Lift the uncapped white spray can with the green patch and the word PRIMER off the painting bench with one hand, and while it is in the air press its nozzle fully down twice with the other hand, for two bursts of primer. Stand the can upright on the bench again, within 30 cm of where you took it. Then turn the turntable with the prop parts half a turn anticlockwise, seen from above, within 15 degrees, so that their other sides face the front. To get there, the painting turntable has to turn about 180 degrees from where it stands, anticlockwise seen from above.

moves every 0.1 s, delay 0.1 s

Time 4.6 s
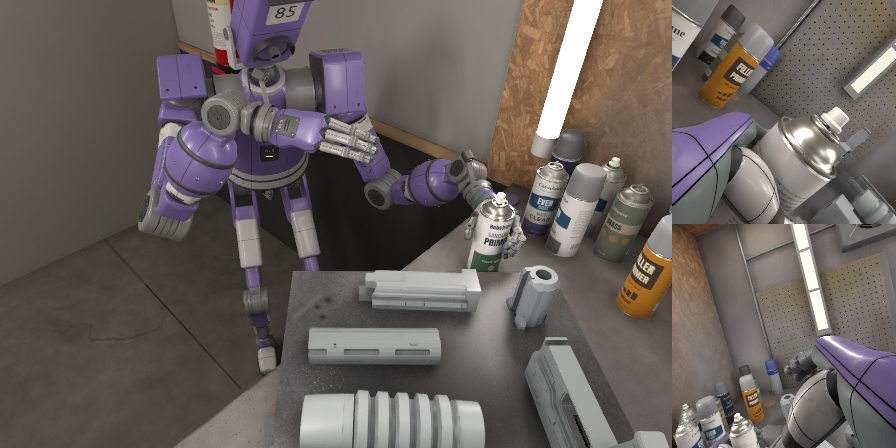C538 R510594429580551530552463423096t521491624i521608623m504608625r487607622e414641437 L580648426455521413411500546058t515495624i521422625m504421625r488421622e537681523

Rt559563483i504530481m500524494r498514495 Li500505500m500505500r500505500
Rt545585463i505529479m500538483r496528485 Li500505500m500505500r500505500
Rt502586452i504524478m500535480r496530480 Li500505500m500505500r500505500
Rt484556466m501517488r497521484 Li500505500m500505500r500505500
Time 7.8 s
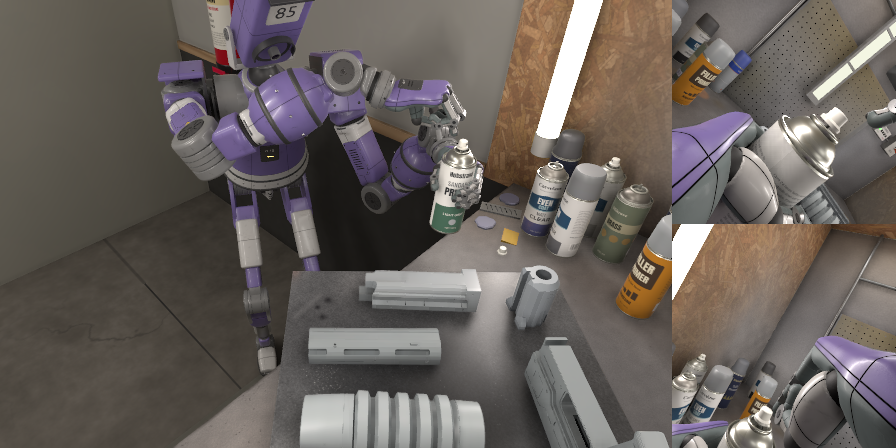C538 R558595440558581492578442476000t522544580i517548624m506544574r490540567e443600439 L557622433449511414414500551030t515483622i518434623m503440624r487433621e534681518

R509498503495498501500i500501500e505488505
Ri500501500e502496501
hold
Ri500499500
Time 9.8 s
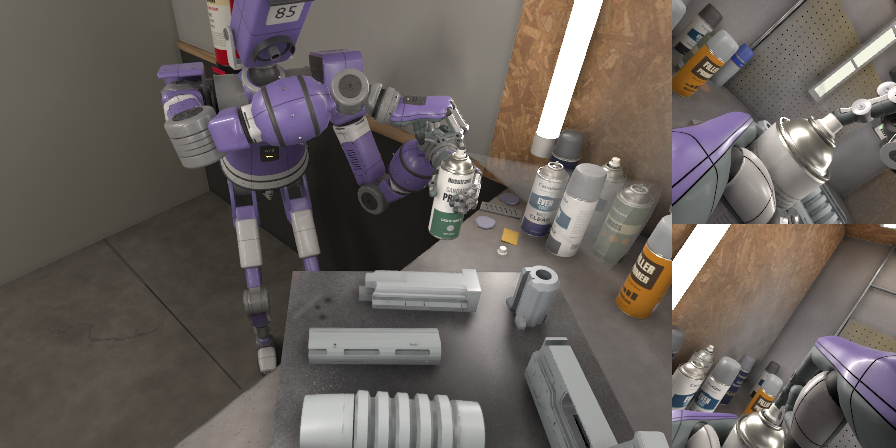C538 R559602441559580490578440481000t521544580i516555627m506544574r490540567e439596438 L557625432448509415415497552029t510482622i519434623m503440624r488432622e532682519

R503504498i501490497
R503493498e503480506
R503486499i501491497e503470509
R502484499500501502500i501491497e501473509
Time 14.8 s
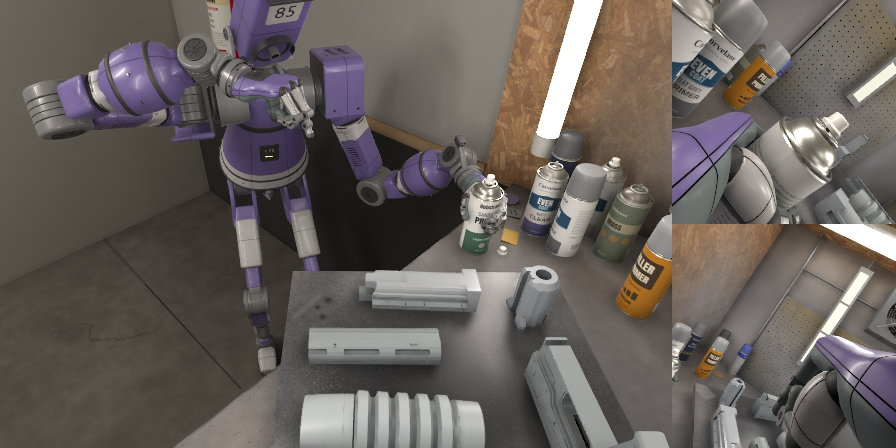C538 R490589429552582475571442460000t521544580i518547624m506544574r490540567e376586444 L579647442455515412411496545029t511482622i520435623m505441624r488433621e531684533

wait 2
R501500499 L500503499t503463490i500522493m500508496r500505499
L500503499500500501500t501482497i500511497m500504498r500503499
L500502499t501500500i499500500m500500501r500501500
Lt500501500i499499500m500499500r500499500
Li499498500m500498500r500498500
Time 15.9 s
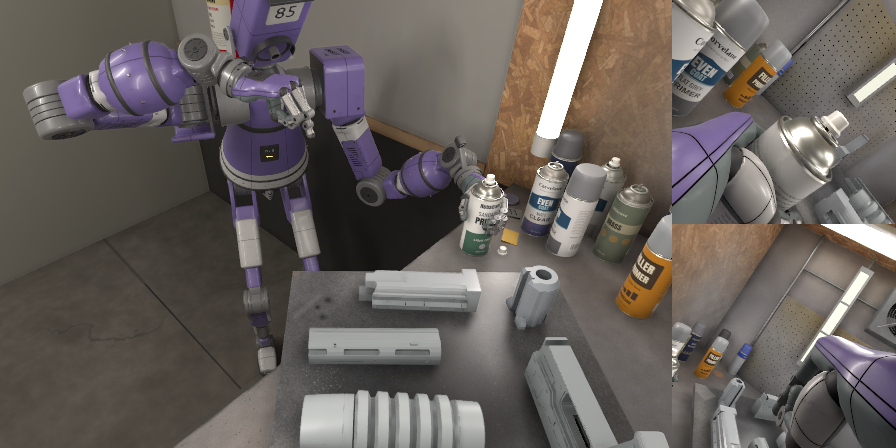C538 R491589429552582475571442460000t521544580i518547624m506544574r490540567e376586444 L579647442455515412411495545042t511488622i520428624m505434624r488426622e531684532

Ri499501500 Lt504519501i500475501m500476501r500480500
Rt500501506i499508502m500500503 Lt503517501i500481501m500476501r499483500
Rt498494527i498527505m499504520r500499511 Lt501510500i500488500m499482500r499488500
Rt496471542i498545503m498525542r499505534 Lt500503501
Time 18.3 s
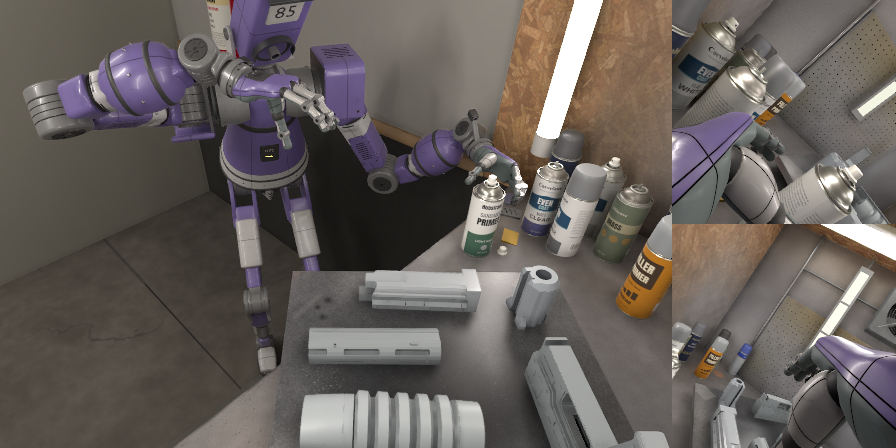C538 R491589429552582475571442460096t515488623i521604625m504606625r487607621e376586444 L590641464455515412411495545091t515506624i521400626m504400625r487400622e538681544

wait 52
Lt509495502i501496499m500499500
Lt537475500i502486495m500490499r500494499
Lt557446485i504468482m500471495r498480494
Lt549422465i505467479m500460487r497472489
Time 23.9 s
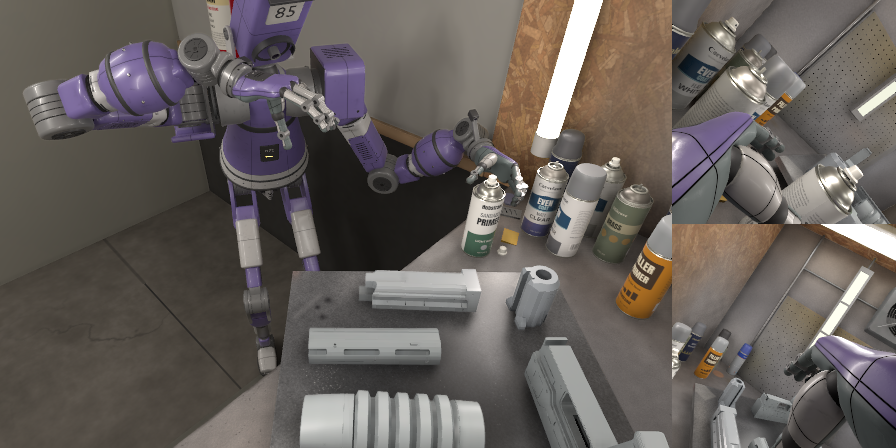C538 R491589429552582475571442460096t515488623i521604625m504606625r487607621e376586444 L590641464455515412411495545086t539494626i522391623m504394625r487397621e538681544

Lt511416453i504473478m501460479r496465480
Lt484439463r497475483
Lt482471482i501495494m500490491r498488490
Lt488491497i498504504m500500499
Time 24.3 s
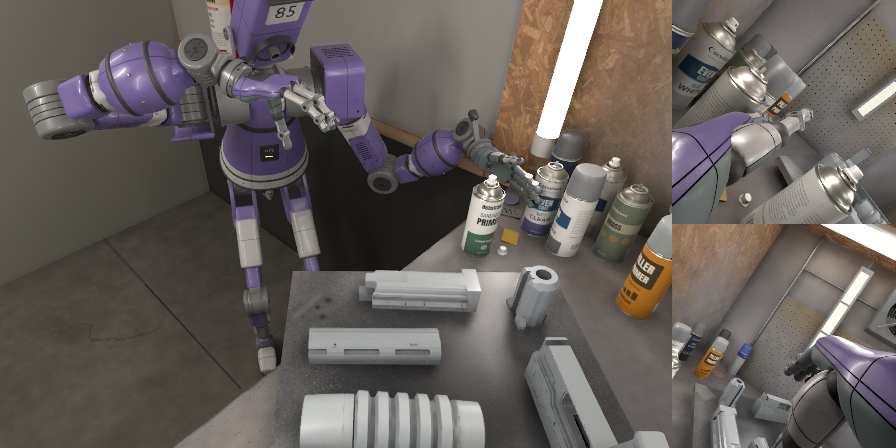C538 R491589429552582475571442460096t515488623i521604625m504606625r487607621e376586444 L590641464455515412411495545033t565402577i526359599m504349605r483359601e538681544

Lt495507506i492529522m499531519r500514511
Lt491522512i490561529m500581514r503558519
Lt482536510i493577521m501597481r506593493
Lt471544500i499566505m502572452r507581458
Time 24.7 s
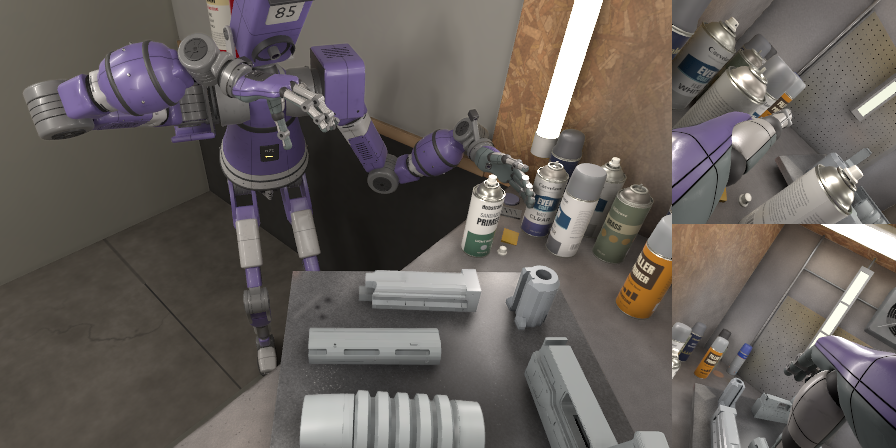C538 R491589429552582475571442460096t515488623i521604625m504606625r487607621e376586444 L590641464455515412411495545000t550418587i516414628m504427619r487417619e538681544

Lt473535494i501534498r504544452
Lt482522494
Lt491510497i500503499m501501494r500502493
Lt495503497i500503499r500500494
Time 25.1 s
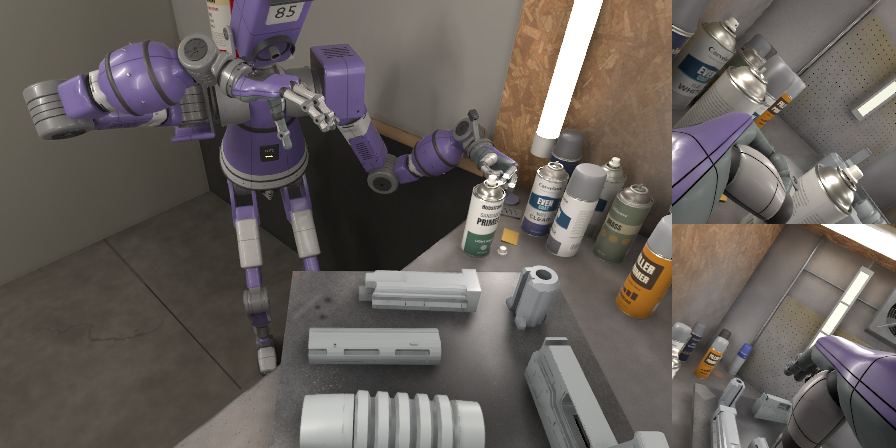C538 R491589429552582475571442460096t515488623i521604625m504606625r487607621e376586444 L590641464455515412411495545000t525453583i517447626m506456576r490461572e538681544

Lt497502498i500505499
L496500499500501498500
L492500499501501497500
L483501497502501494500
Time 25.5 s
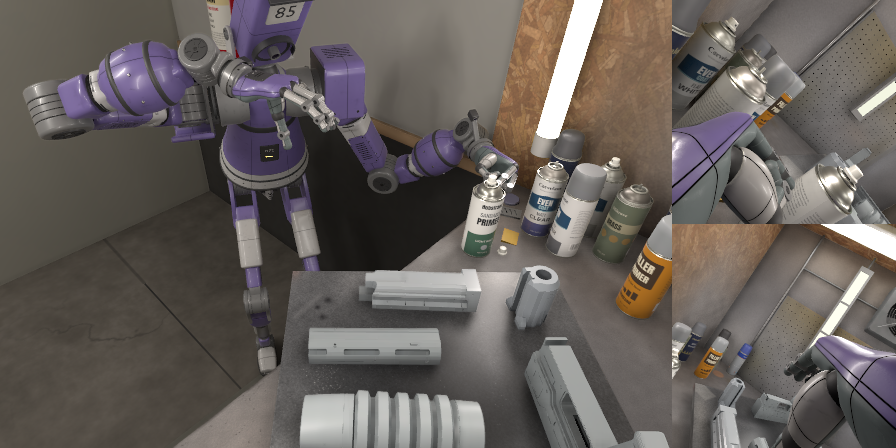C538 R491589429552582475571442460096t515488623i521604625m504606625r487607621e376586444 L589641464454516412411497546000t521455580i517453624m506456575r490460567e537681544

L475502496503502490500
L466502494505503486500
L461502492506503484500
L460503490506504483500e486505503
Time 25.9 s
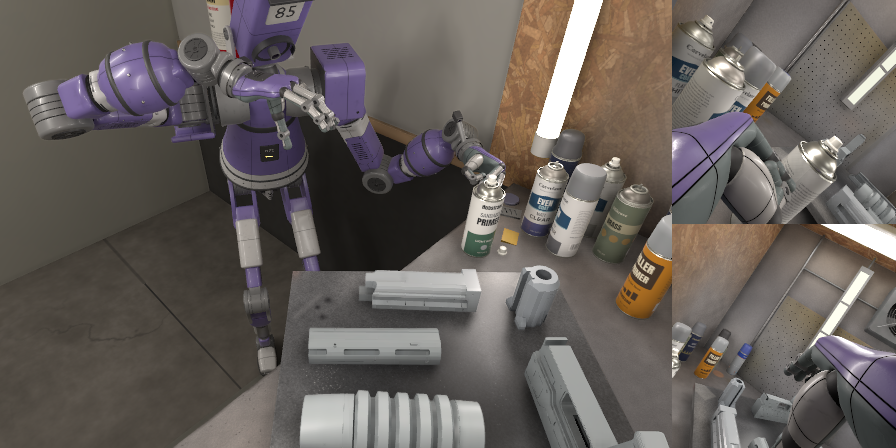C538 R491589429552582475571442460096t515488623i521604625m504606625r487607621e376586444 L576642462456530415413510549000t521456580i517453624m506456575r490460566e532683547

L462503488505504482500
L466502486505504482500
L470502485506504482500
L474502482506504482500
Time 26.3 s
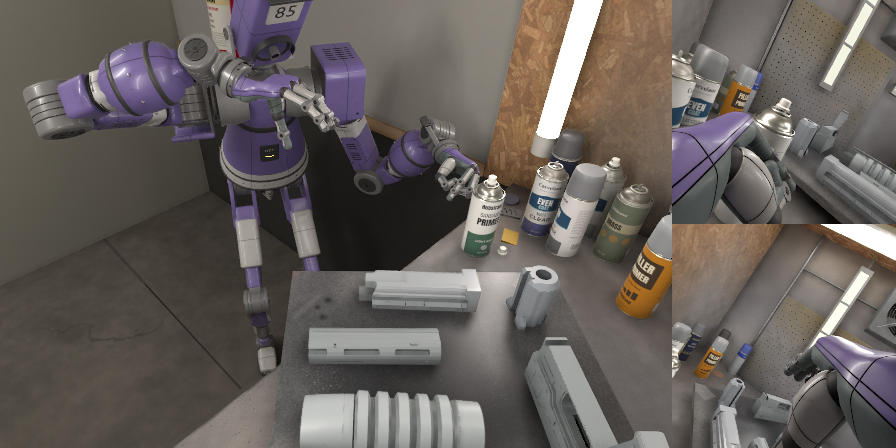C538 R491589429552582475571442460096t515488623i521604625m504606625r487607621e376586444 L563644457461546420420526554000t521456580i517454624m506456575r490460566e529684547

L479503480506504483500
L484503478506504483500
L488503476506504482500
L493503473506504482500
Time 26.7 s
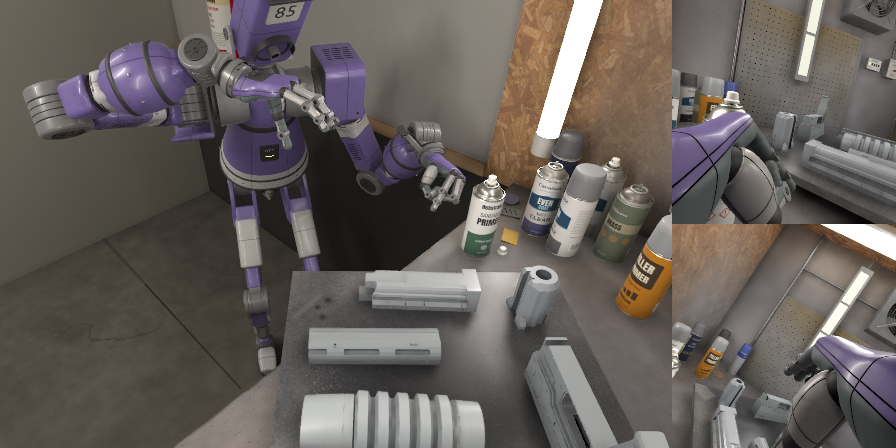C538 R491589429552582475571442460096t515488623i521604625m504606625r487607621e376586444 L555646449471562427431540561000t521456580i517454624m506456575r490460566e534683543

L497503471506504482500
L502503470505504482500
L506503468505504482500
L510503465506503483500
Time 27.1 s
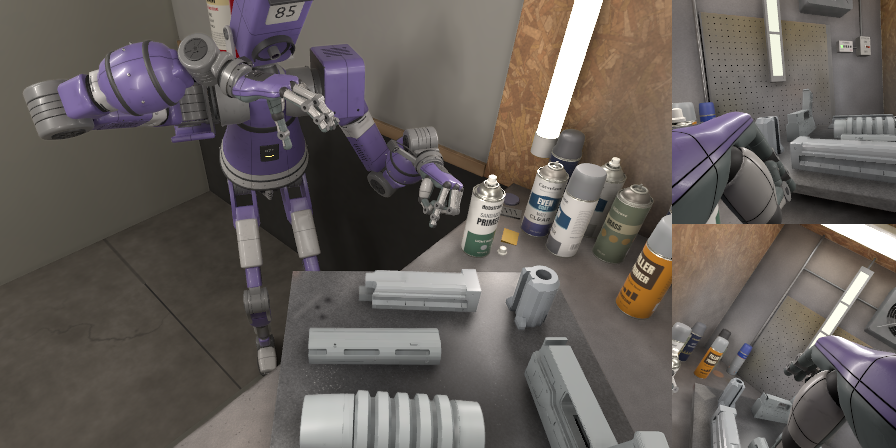C538 R491589429552582475571442460096t515488623i521604625m504606625r487607621e376586444 L555648435486575435449551569000t521456580i517454624m506456575r490460566e543678535

L514504463506503483500
L517504463505503483500e516486473
L518504465504503484500
L515510471504503487500
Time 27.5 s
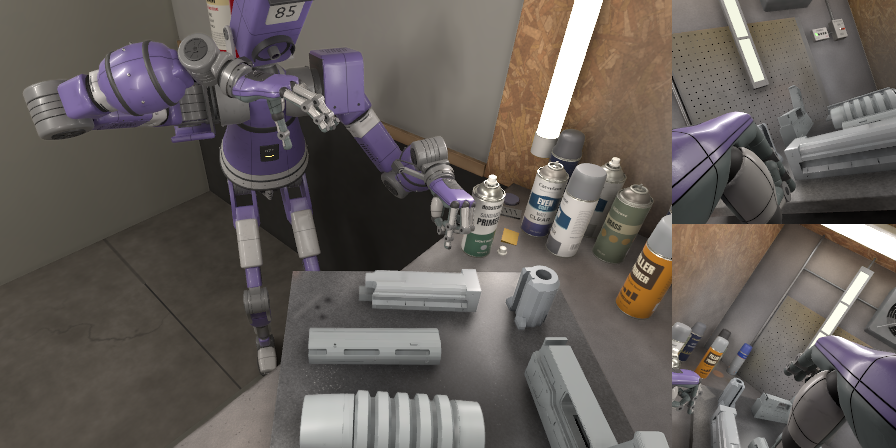C538 R491589429552582475571442460096t515488623i521604625m504606625r487607621e376586444 L562650420503581442466556576000t521456580i517454624m506456575r490460566e550672524

L512516478503502490500
L506519488501501495500
L502518496
L500516500
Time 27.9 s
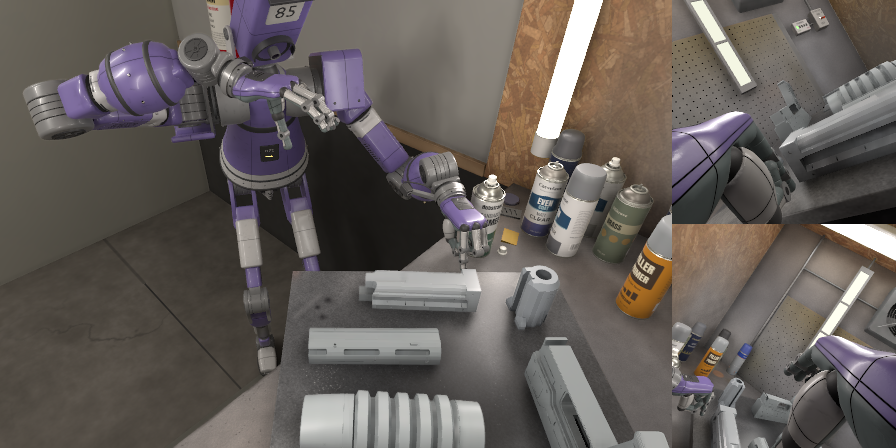C538 R491589429552582475571442460096t515488623i521604625m504606625r487607621e376586444 L566656414509582444473556578000t521456580i517454624m506456575r490460566e551672522

L500512500500500500500
L500507500
Li500499500
Li500499500
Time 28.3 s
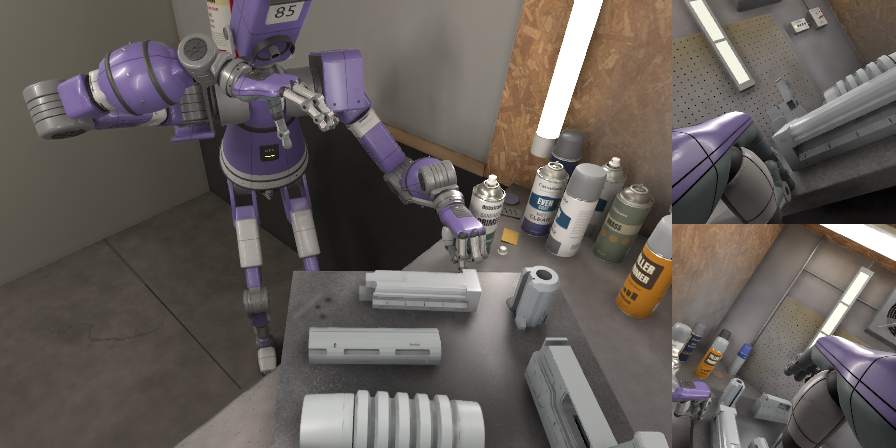C538 R491589429552582475571442460096t515488623i521604625m504606625r487607621e376586444 L566659414510582443473557578000t521456580i517452624m506456575r490460566e550672524

L500506499
Li499498501
hold
L498506500
L494506501501499501500i500499500
L487506502501498501500i500501500
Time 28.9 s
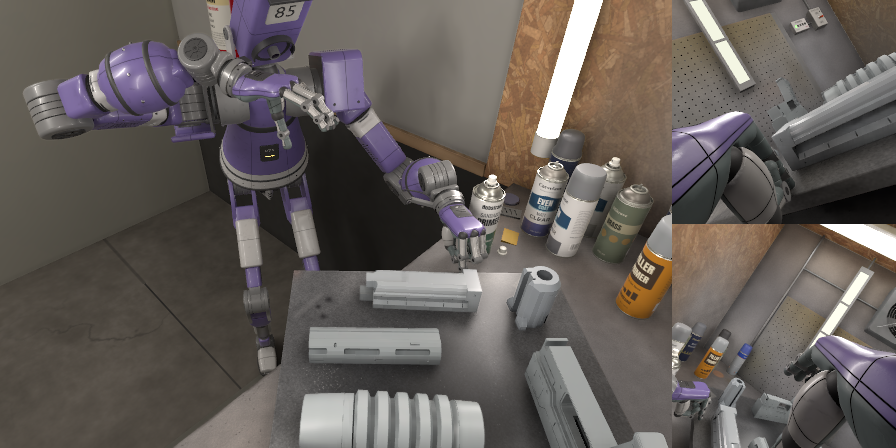C538 R491589429552582475571442460096t515488623i521604625m504606625r487607621e376586444 L565659415510582443472557577000t521456580i517450625m506456575r490460566e549673524

L479506503501497501500
L470506504500496501500
R500501499 L462506505500496501500i500502499
L454506503501495501500
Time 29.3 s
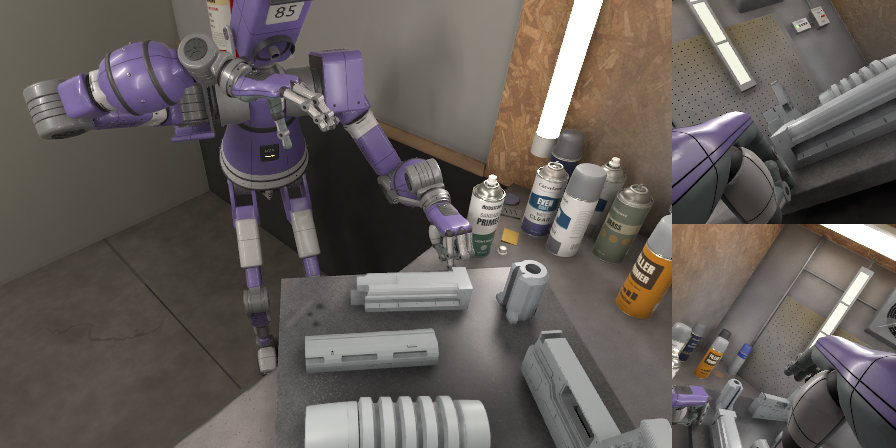C538 R491589429552582475571442460096t515488623i521604625m504606625r487607621e376586444 L554659417513581443468558575000t521456580i517450625m506456575r490460566e541678523

L448506500501495501500
L444506496500495501500i501505498
L444506492500496501500i501504499e464510484
L446506487501496501500e481501481
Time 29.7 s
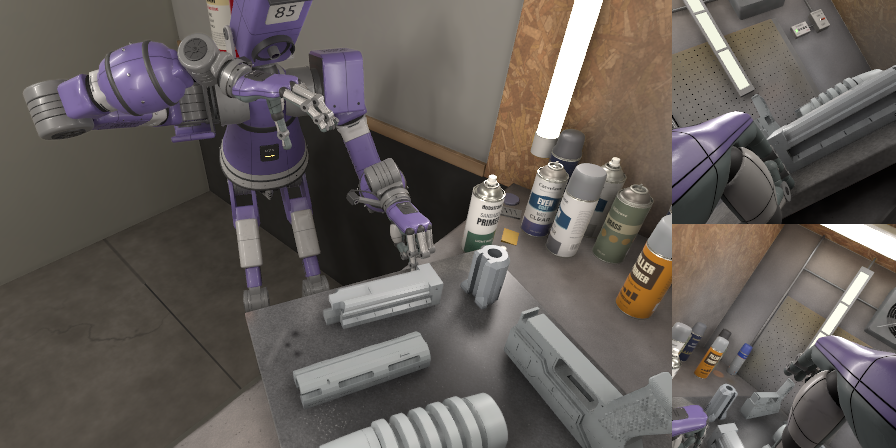C538 R490589429552582475571442460096t515488623i521604625m504606625r487607621e376586444 L533659416517580443463559572000t521456580i517451625m506456575r490460566e525684517

L447506483501495501500i501505498e493495476
R501500499 L451506480500495501500i500504499e496491472
L458507479500496501500e496490471
L465506480501496501500i500502499e495489472
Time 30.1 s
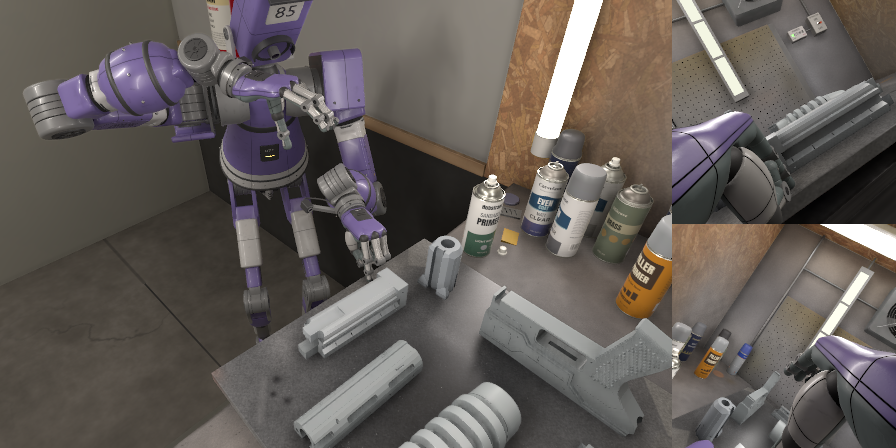C538 R491589429552582475571442460096t515488623i521604625m504606625r487607621e376586444 L513659409520580443458560569000t521456580i517451625m506456575r490460566e523681505

L473506482501496501500i501505499e496489475
L481506486e498490481
L489506490501498500500e500493488
L495506495i501506498e501496494
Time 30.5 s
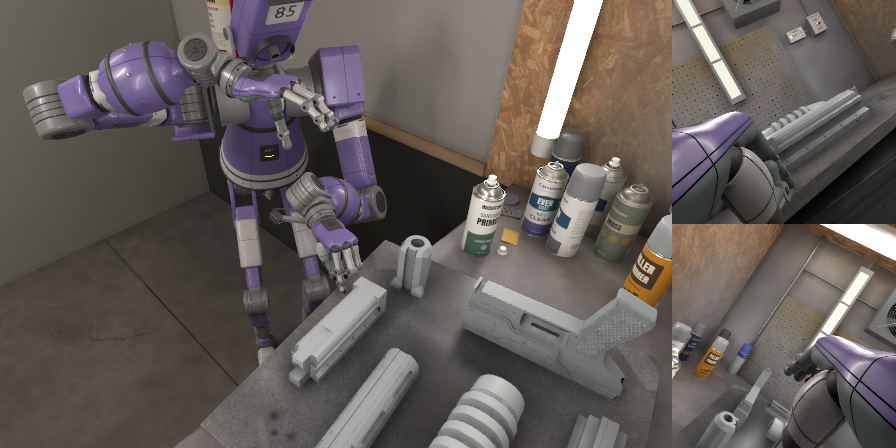C538 R491589429552582475571442460096t515488623i521604625m504606625r487607621e376586444 L504659403523580444455560566000t521456580i517451625m506456575r490460566e521676497

L498506498
hold
hold
Li500506498
hold
hold
Li501507498
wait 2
Li501508497
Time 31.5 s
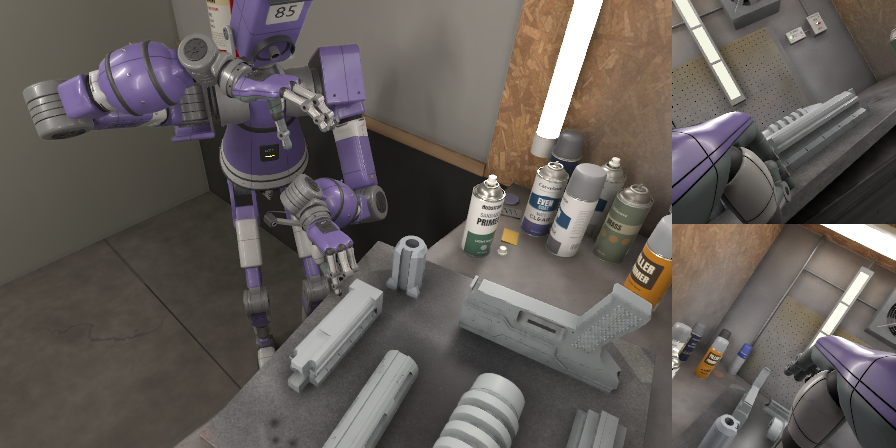C538 R491589429552582475571442460096t515488623i521604625m504606625r487607621e376586444 L503659402523579444455560566000t521456580i517451625m506456575r490460566e521676496

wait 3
Li501509497
hold
hold
L500501500e504498498
L501495500e508494493
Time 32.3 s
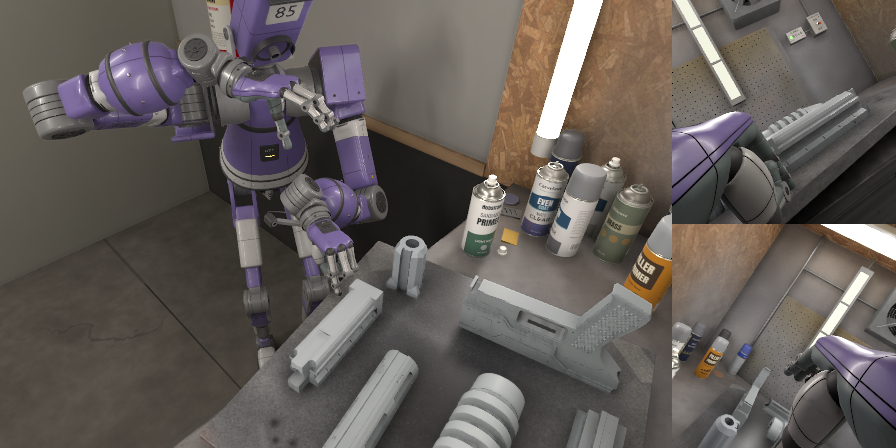C538 R491589429552582475571442460096t515488623i521604625m504606625r487607621e376586444 L503658402523580444455560566000t521456580i517453624m506456575r490460566e522675495

L503484500e511488487
L506472500i501506498e510485483
L516463501i500501500e511483483
L528461501501499499500i500498501e514482486
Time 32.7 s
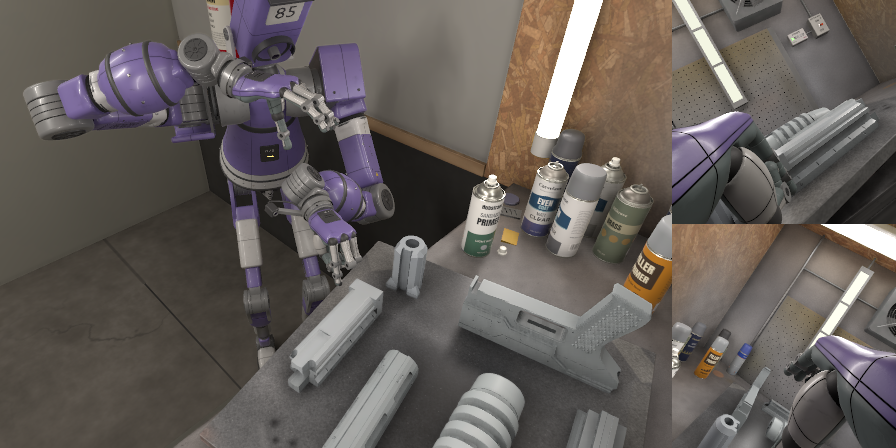C538 R491589429552582475571442460096t515488623i521604625m504606625r487607621e376586444 L508646402523580445455559567000t521456580i518457623m506456575r490460566e526670490

L537461500e516482488
L540464500501499499500i500498501e515484490
L543468501502498498500i499498501e517485493
L545471500i499498501e521483496
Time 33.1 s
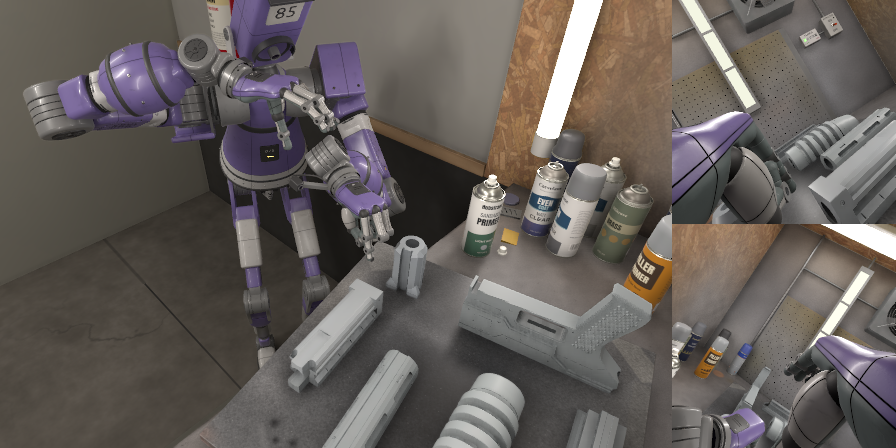C538 R491589429552582475571442460096t515488623i521604625m504606625r487607621e376586444 L523633403525581447455559567000t521456580i518454624m506456575r490460566e533663485

L549478499501498498500
L551486499501498498500
L552496499502498498500
L553505498502499498500
